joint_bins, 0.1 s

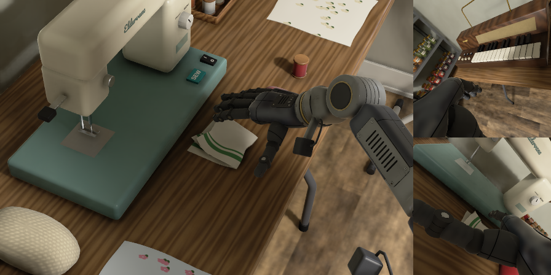R joints 58 9 28 88 22 -56 -45, 211 -641 802, 3 -19 -98, 64 -75 16, 96, tips 122 8 38, 25 135 106, 4 145 110, -17 145 98, -38 119 90. L joints -70 36 26 99 -40 -98 27, 420 -83 983, 0 0 -100, -100 0 0, 96, tips 15 12 123, 21 -106 124, 4 -106 125, -13 -107 122, -28 -104 102. Torso joints 618. Camera 606 113 1680, -25 -65 -72, -94 33 3

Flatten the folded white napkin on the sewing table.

131 143 126 121 113 114 128 255 128 128 128 128 128 128 128 128 128 128 128 128 128 128 128 128 128 128 128 128 128 128 255 128 128 128 128 128 128 128 128 128 128 128 128 128 128 128 128
